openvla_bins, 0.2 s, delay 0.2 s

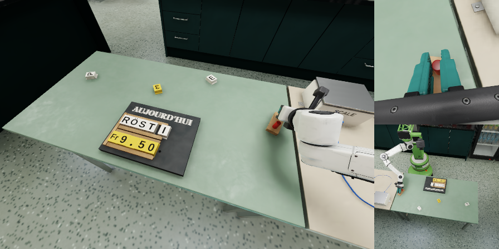R 388 -52 550, 28 -25 93, 93 30 -20, 16. Base. Head 10 56. Camera 484, 0 -55 -83

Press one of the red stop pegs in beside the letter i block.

110 117 105 128 123 121 24 128 128 128 128 128
